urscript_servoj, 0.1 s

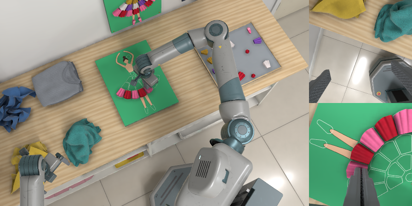R joints 99 49 -111 109 -89 76 -21, 570 -285 850, 0 -1 -100, 98 -18 0, 2. L joints 122 52 -104 103 -68 98 -130, 560 323 1104, 0 0 -100, 0 -100 0, 128. Torso joints 643. Base. Camera 118 228 2479, 21 -27 -94, -81 -59 -1
servoj([1.7329, 0.8636, -1.9309, 1.9103, -1.5511, 1.3180, -0.3603]) # right
rq_move(250) # right
servoj([2.1370, 0.9060, -1.8069, 1.7895, -1.1901, 1.7062, -2.2723]) # left
rq_move(0) # left
set_torso([0.643])
set_base([0.000, 0.000, 0.0000])

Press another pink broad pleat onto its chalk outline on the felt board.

servoj([1.7319, 0.8636, -1.9311, 1.9095, -1.5510, 1.3180, -0.3613]) # right
rq_move(243) # right
set_base([0.000, 0.000, -0.0001])
